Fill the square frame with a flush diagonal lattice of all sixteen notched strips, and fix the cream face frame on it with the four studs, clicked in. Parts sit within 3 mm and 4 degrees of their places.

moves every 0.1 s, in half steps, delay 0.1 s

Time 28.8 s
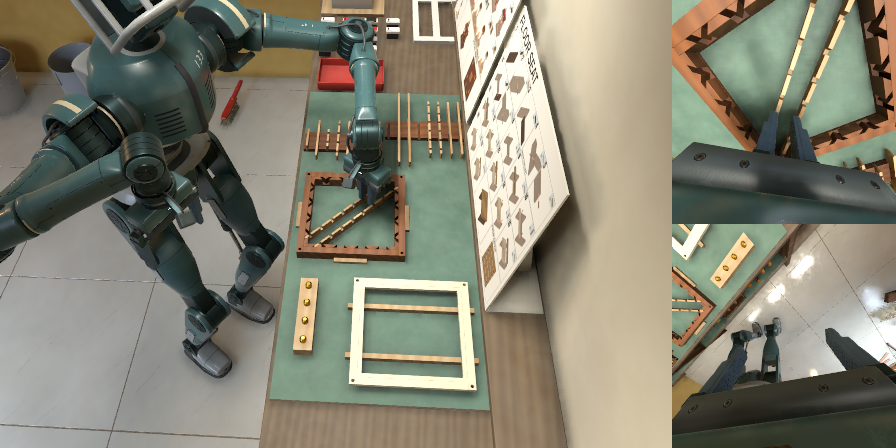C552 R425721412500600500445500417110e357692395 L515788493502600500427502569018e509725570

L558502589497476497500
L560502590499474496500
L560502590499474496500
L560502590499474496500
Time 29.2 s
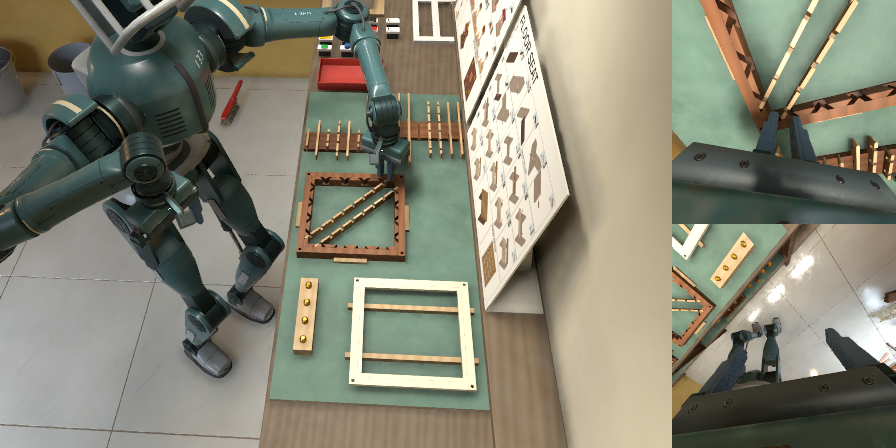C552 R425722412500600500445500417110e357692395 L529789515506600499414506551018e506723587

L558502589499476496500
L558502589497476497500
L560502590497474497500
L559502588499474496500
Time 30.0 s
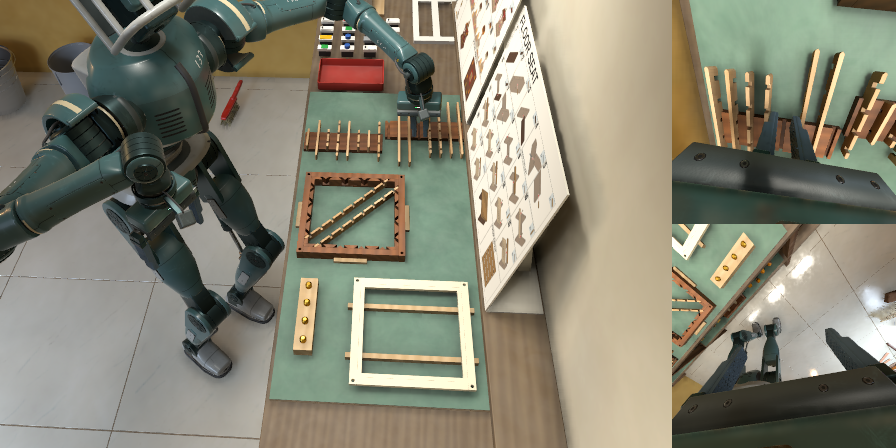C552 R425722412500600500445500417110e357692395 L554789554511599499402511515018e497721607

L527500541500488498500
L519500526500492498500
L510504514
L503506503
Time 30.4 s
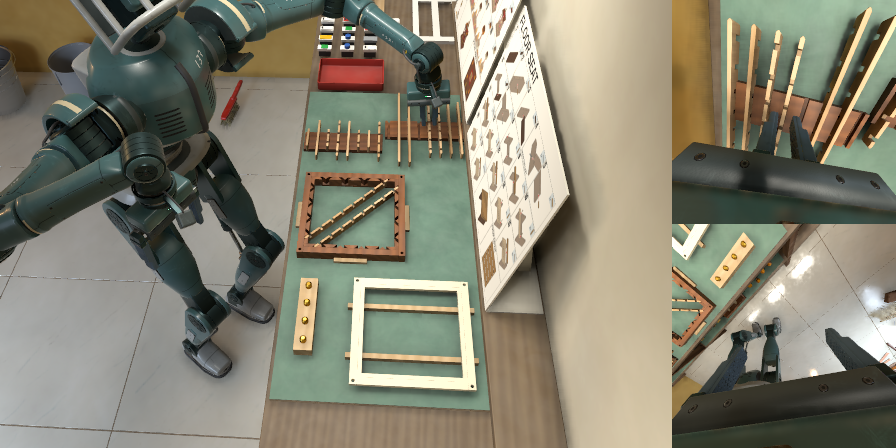C552 R425722412500600500445500417110e357692395 L561790563513599499401513506018e496721609

L500504500
L500502500
L500502500
hold
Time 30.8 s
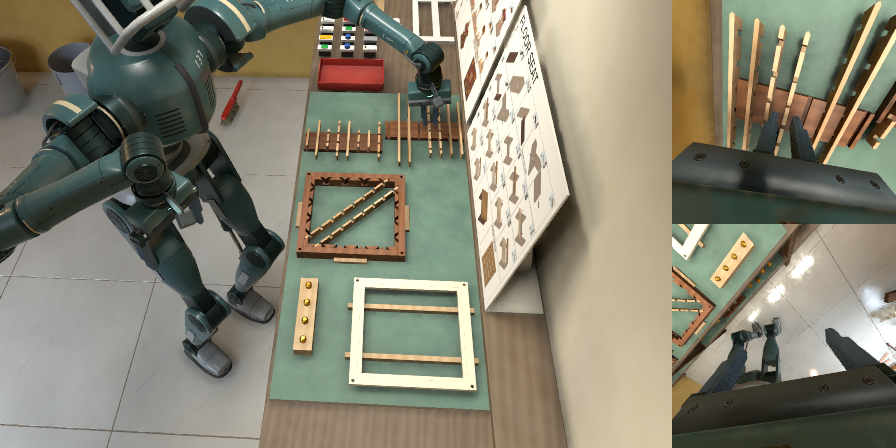C552 R425722412500600500445500417110e357692395 L561791564513599500401513506018e496721609

hold
hold
L498510500
L498520500
L498524500e501498498
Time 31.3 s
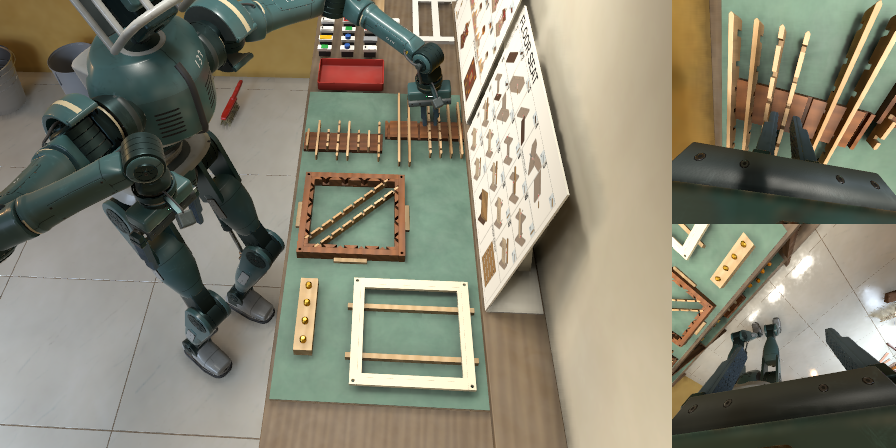C552 R425722412500600500445500417110e357692395 L561791564513599500401513506018e496722609

L500520500
L500510500
hold
hold
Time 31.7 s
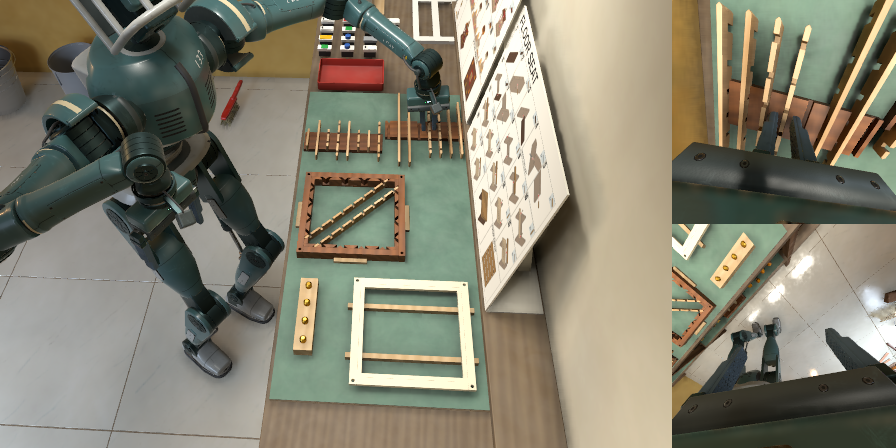C552 R425722412500600500445500417110e357692395 L561796564513599500401513506018e496722608

L498500500500500500482
hold
L500500500
hold
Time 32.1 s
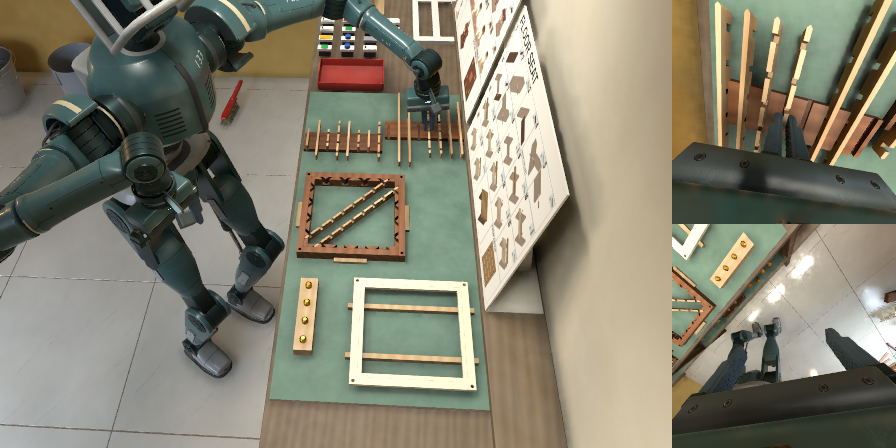C552 R425722412500600500445500417110e357692395 L561796564513599500401513506006e496722608

hold
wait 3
L500490500
L500478498
L494460491500502500500
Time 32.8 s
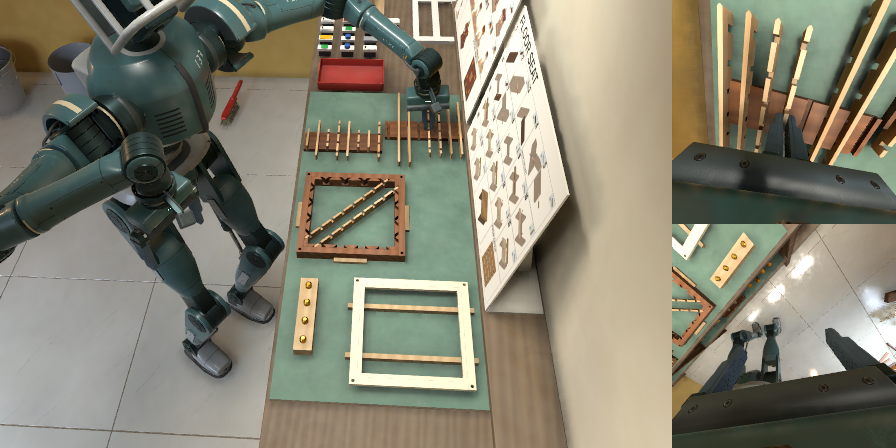C552 R425722412500600500445500417110e357692395 L561794564513599500401513506005e496722608

L482452480500506500500
L458468457500516502500
L439488437501522504500
L430500427503526503500
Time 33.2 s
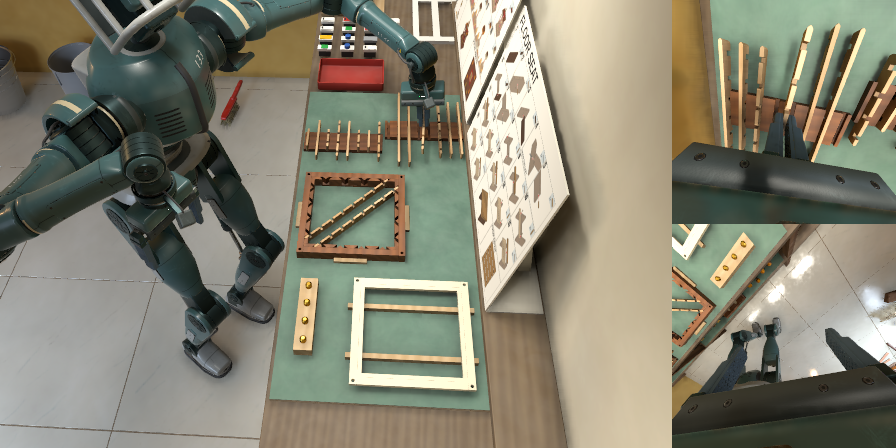C552 R425721412500600500445500417110e357692395 L556787559512599499401513512005e495720610

L427500424503526503500
L425500422501526506500
L425500422501526506500
L425502422501528504500
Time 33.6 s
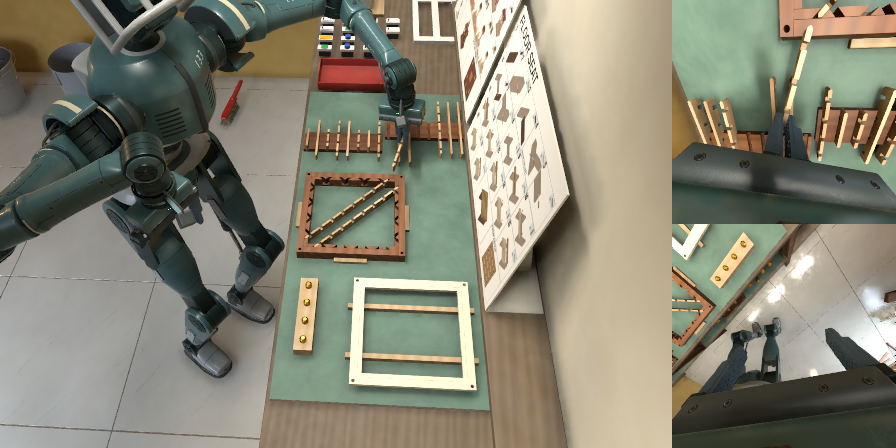C552 R425722412500600500445500417110e357692395 L539787541509600499406509533005e497720607

L427500424501526504500e521502462
L426500422501526504500e524500455
L426500422501526504500
L425500422501526506500
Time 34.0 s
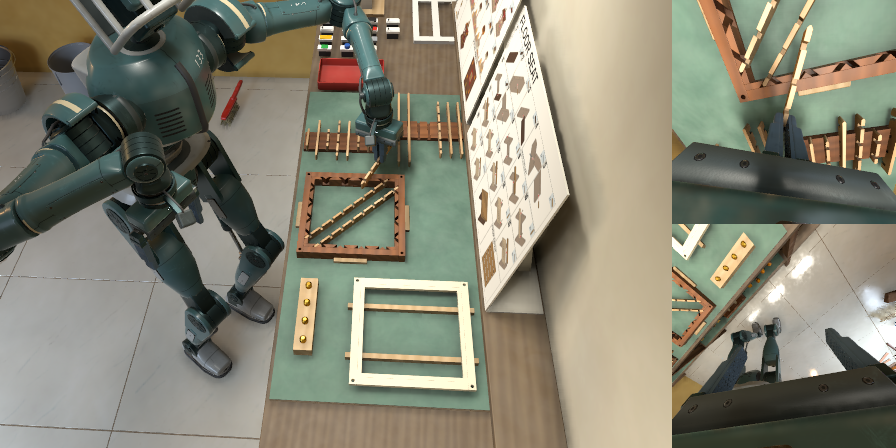C552 R425721412500600500445500417110e357692395 L523787524506600498414506551005e501721599

L427500424501526506500
L430500427501526504500
L430500429501526504500
L441500439501522504500
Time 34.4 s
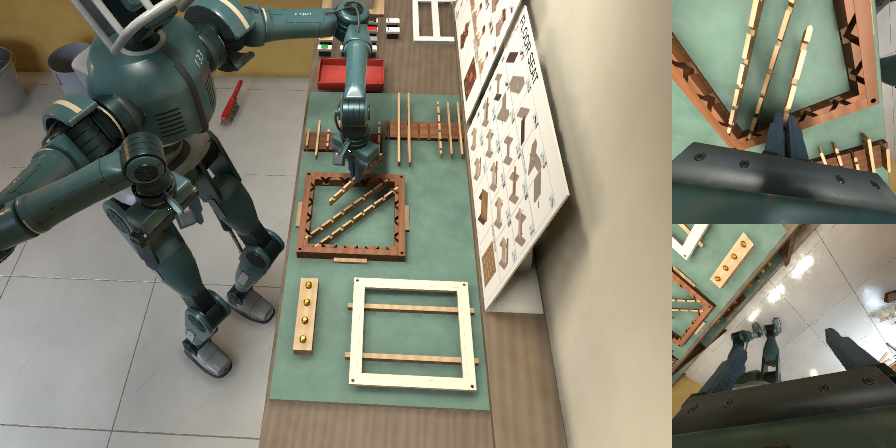C552 R425722412500600500445500417110e357692395 L507787508503600499425503566005e506724585

L452500450500516502500
L469504469500510502500
L481510482500506502500
L492510494
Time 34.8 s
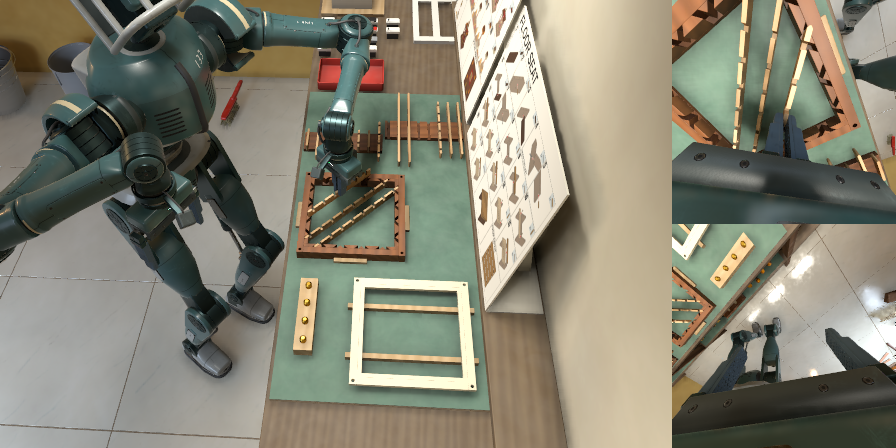C552 R425722412500600500445500417110e357692395 L498787499501600499433501574005e508726573

L498508499
L500506500
hold
hold
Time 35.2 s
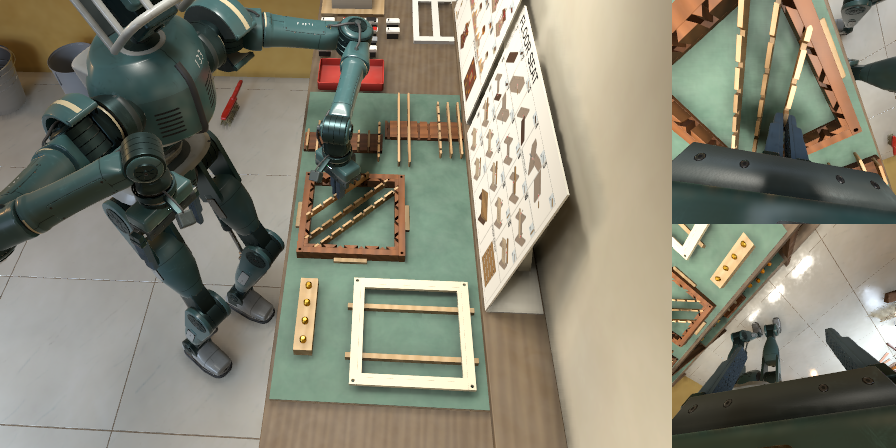C552 R425722412500600500445500417110e357692395 L497789498501600499433501574005e508727572

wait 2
L501504498
L503508497501502498500
L501510498
L500508500500500500500
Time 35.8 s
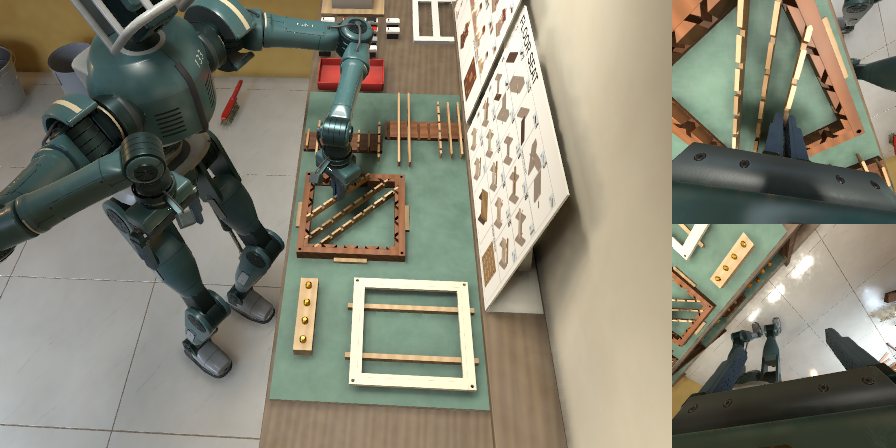C552 R425722412500600500445500417110e357692395 L498790498501600500434501575005e508727572

hold
L499504502
L499504504
L497504505
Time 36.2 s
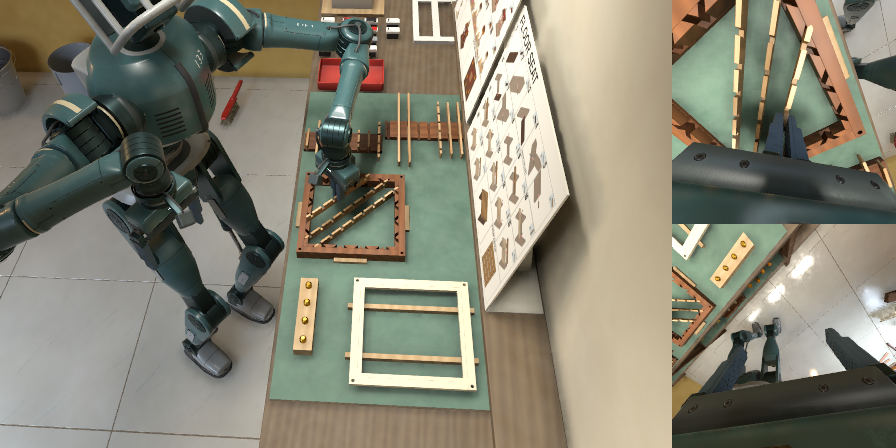C552 R425722412500600500445500417110e357692395 L498791498502600500434501575005e508728571

L499504502
L500504500
L501502498
hold
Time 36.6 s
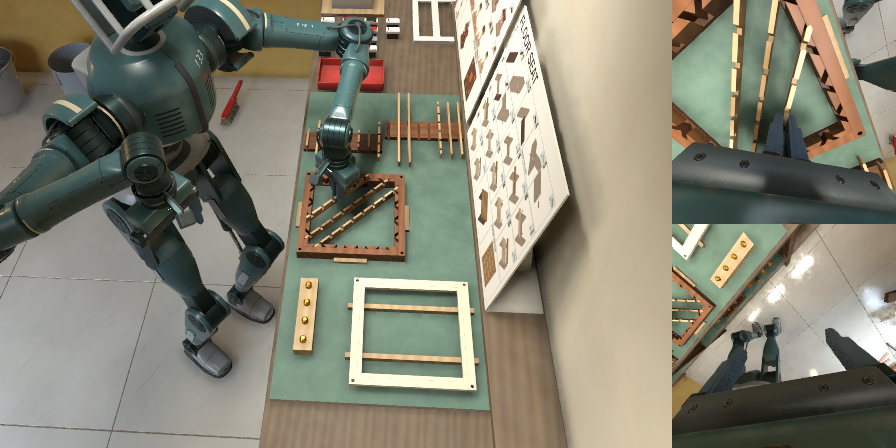C552 R425722412500600500445500417110e357692395 L497792498501600500434501575005e508728572

hold
L500500500
L500504500
L500510500
L500512500
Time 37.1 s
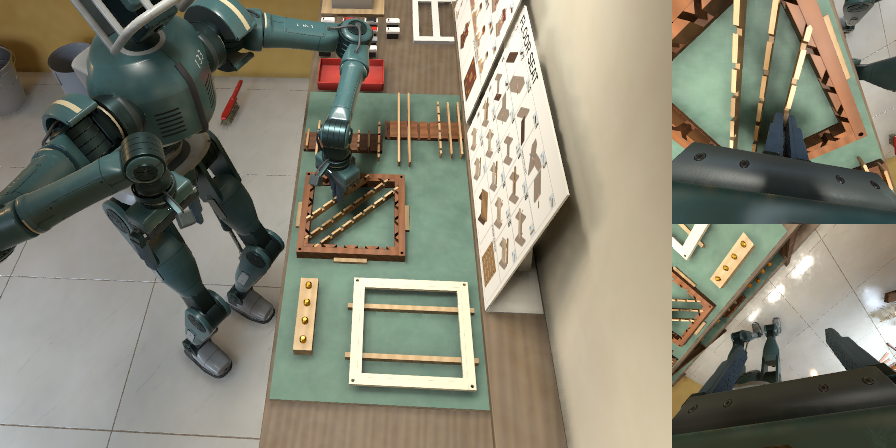C552 R425721412500600500445500417110e357692395 L497792498501600500434501575005e508728572

L500512500
L500512500
L498512500e501496498
L500508500e502494500
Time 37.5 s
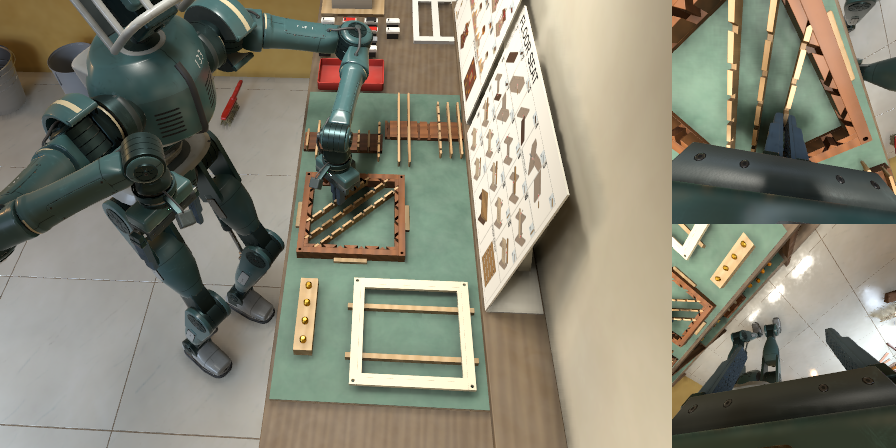C552 R425722412500600500445500417110e357692395 L497795498501600500434501575005e508729571

hold
hold
L500502502500500500513
hold
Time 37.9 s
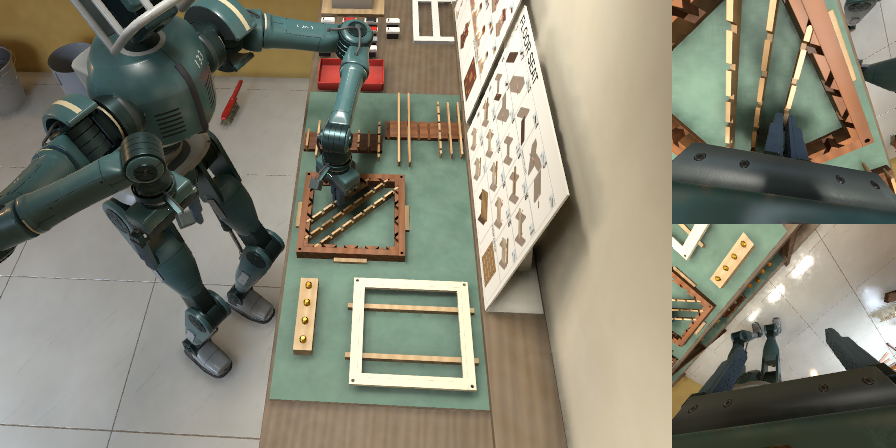C552 R425721412500600500445500417110e357692395 L497795498501600499434501575005e508729571

hold
hold
hold
hold
L500488500
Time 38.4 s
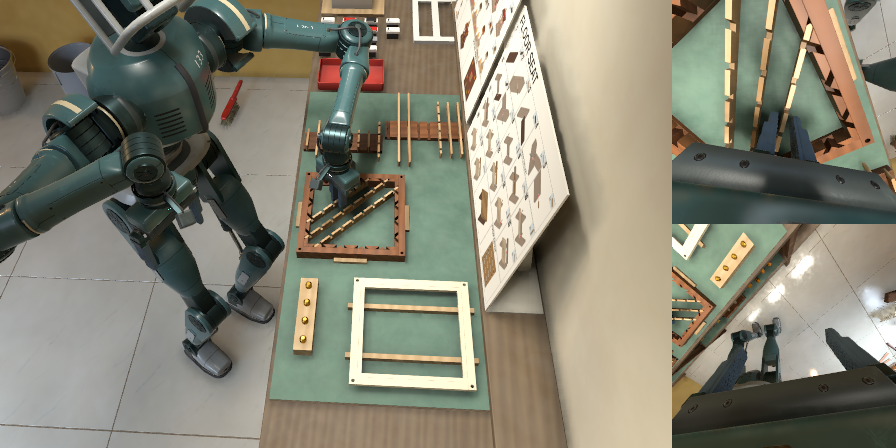C552 R425722412500600500445500417110e357692395 L498796498501600499434501575018e508729572

L502476501
L514468513500496498500
L530466528500490498500
L554478548500482498500
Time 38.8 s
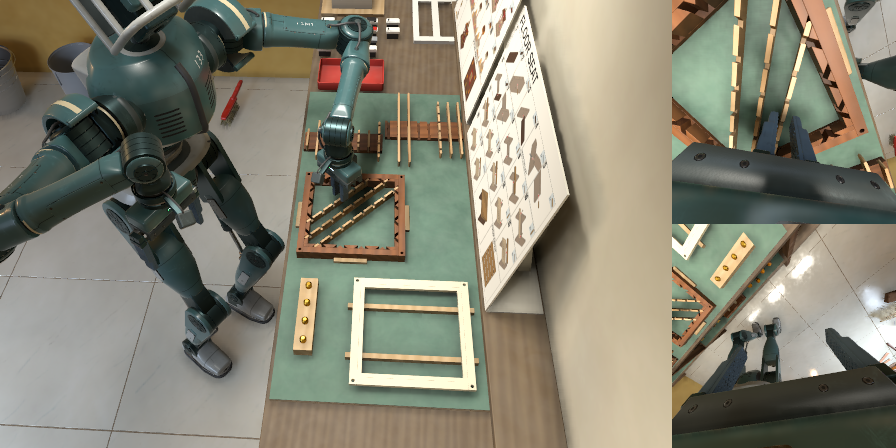C552 R425722412500600500445500417110e357692395 L499790500502600499432502574018e508727573

L570492565499478496500
L578500571499476496500
L580502572497474497500
L581504574497474497500
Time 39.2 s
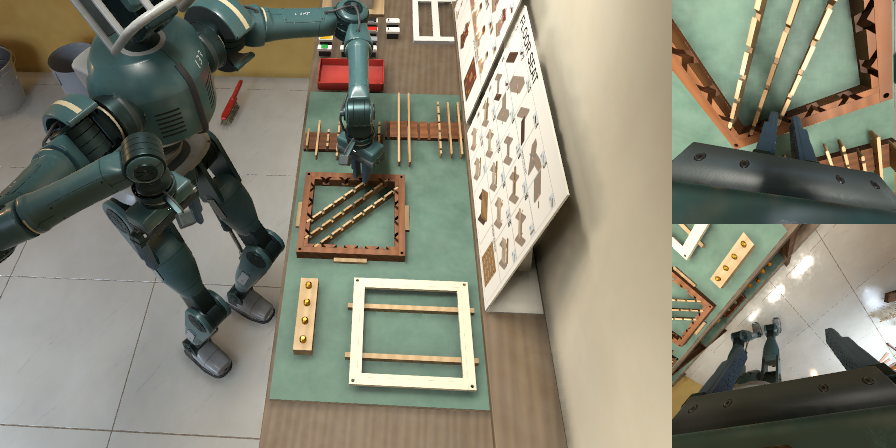C552 R425722412500600500445500417110e357692395 L514788514504600499421504561018e506724586

L579502575499476496500
L580502572499476496500
L580502572499474496500
L578502573499474496500
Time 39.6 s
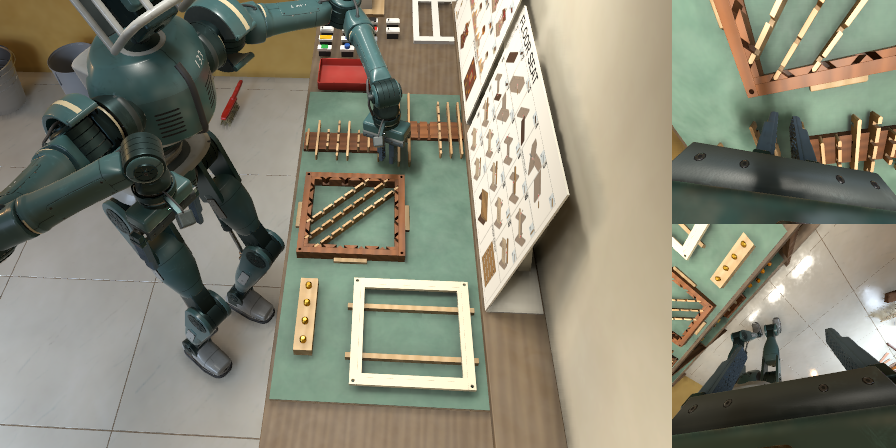C552 R425722412500600500445500417110e357692395 L532789530507600498411507545018e501723598

L578502573499474494500
L581502574499474494500
L580502572499476496500e491492515
L578502571499476496500e496494507
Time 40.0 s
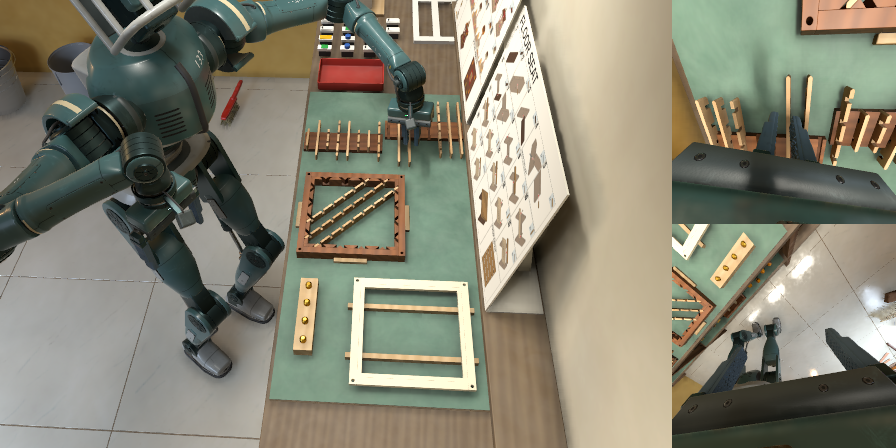C552 R425721412500600500445500417110e357692395 L549789546510599499404510527018e498722605

L573500566499476496500e499494502
L562500558499480496500
L554500548499484496500
L537502534500488498500
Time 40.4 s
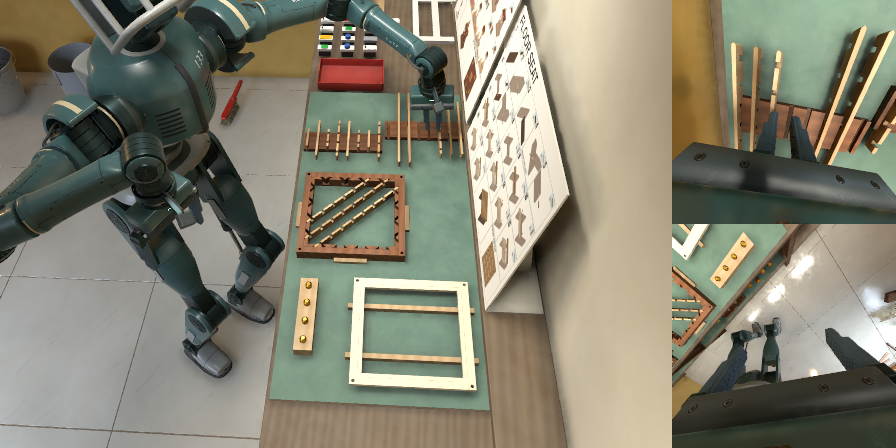C552 R425722412500600500445500417110e357692395 L564790560513599499401513511018e498721605

L524502521500492498500
L511504510
L503504503
L500504500
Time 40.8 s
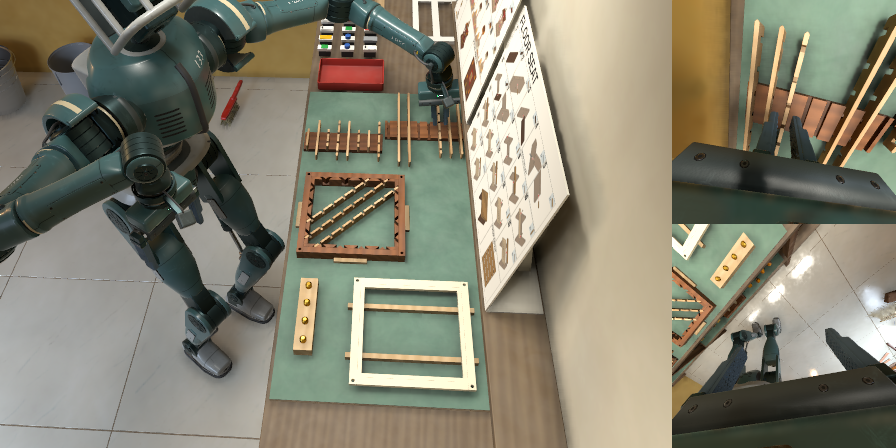C552 R425722412500600500445500417110e357692395 L568790564514599499401514506018e499721604

hold
L500502500
hold
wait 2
L500510498
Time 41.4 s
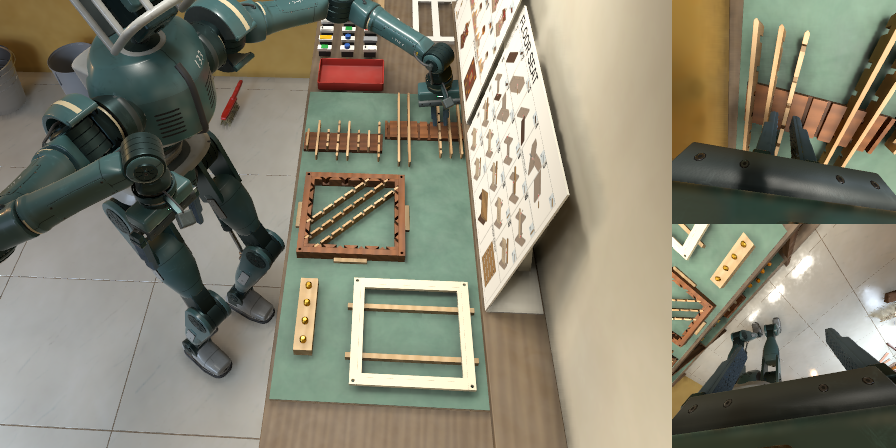C552 R425722412500600500445500417110e357692395 L568791564514599500401514507018e499722604

L498520499500498500500
L498524500
L499520502499498502500
L500512500
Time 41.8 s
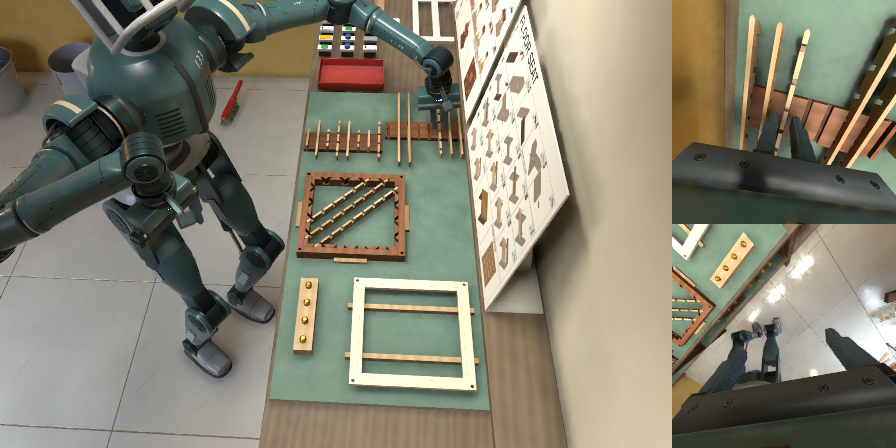C552 R425722412500600500445500417110e357692395 L568794563514599500401514506018e499723603

L500504500
hold
L500500500500500500482
hold
